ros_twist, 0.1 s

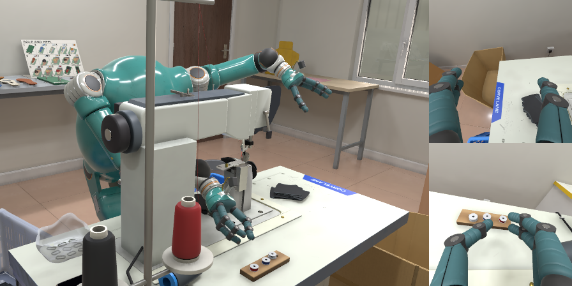R 778 -146 73, 91 -8 -41, 5 -96 28, 26, tips 0 -22 146, 12 21 147, -12 21 147. L 564 393 330, 80 25 -55, 11 -96 -27, 126, tips 0 75 145, 12 -74 147, -12 -74 147. Base. Camera 1416 -832 586, -71 64 -29, 65 76 6

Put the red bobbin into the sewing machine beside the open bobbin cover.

right_twist: {linear: {x: 0.041, y: -0.034, z: -0.016}, angular: {x: -0.09, y: 0.16, z: 0.11}}
right_gripper: {position: 0.026}
right_thumb: {thumb_x: 0.000, thumb_y: 0.000, thumb_z: 0.000}
right_index: {index_x: 0.000, index_y: 0.000, index_z: 0.000}
right_middle: {middle_x: 0.000, middle_y: 0.000, middle_z: 0.000}
left_twist: {linear: {x: 0.000, y: 0.000, z: 0.000}, angular: {x: 0.00, y: 0.00, z: 0.00}}
left_gripper: {position: 0.126}
left_thumb: {thumb_x: 0.000, thumb_y: 0.000, thumb_z: 0.000}
left_index: {index_x: 0.000, index_y: 0.000, index_z: 0.000}
left_middle: {middle_x: 0.000, middle_y: 0.000, middle_z: 0.000}
cmd_vel: {linear: {x: 0.000, y: 0.000}, angular: {z: 0.00}}
